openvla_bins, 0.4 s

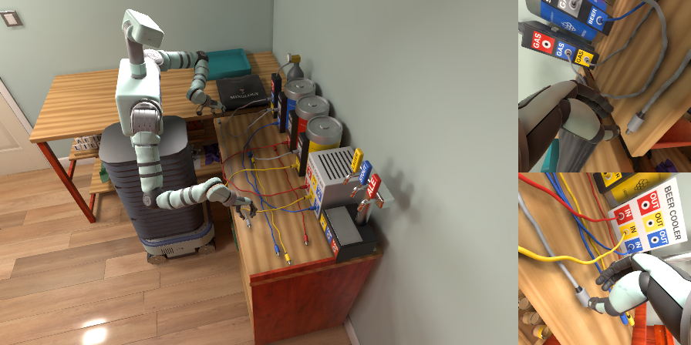R -48 178 1308, 18 85 49, 93 -31 20, 20, tips 13 23 105, 20 56 105, 5 56 105. L -224 -324 1769, 0 42 91, -97 20 -9, 20, tips 12 -23 105, 20 -56 105, 5 -56 105. Base. Camera 1114, -1 -69 -72

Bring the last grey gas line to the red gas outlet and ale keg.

129 142 140 127 133 134 65 128 128 128 128 128 128 128 128 128 129 150 144 128 127 127 64 128 128 128 128 128 128 128 128 128 128 128 128
